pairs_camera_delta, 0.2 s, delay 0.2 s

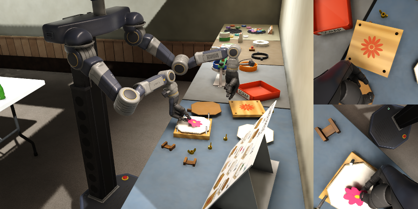R 155 71 1547, 82 57 4, -51 70 50, 0, tips 15 40 125, 16 54 126, 7 44 69, -10 41 61, -21 40 55. L 385 -44 1647, -39 91 -14, -50 -34 -80, 10, tips 15 -29 124, 15 -65 125, 7 -43 74, -10 -40 66, -21 -39 59. Base. Camera 1658, -5 -90 -44

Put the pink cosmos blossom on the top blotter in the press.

R: position x=-5 y=-4 z=-2 rotation rx=+0.0 ry=+0.6 rz=+0.4 grip=+8 thumb thumb_x=+1 thumb_y=-10 thumb_z=+0 index index_x=-1 index_y=+13 index_z=+0 middle middle_x=+0 middle_y=+0 middle_z=+2 ring ring_x=+0 ring_y=+0 ring_z=+2 little little_x=+0 little_y=-1 little_z=+1 | L: grip=-1 thumb thumb_x=+0 thumb_y=+1 thumb_z=+0 index index_x=+0 index_y=+0 index_z=+0 middle middle_x=+0 middle_y=+0 middle_z=+0 ring ring_x=+0 ring_y=+0 ring_z=+0 little little_x=+0 little_y=+0 little_z=+0 | base forward=+0 left=+0 turn_left=+0.0
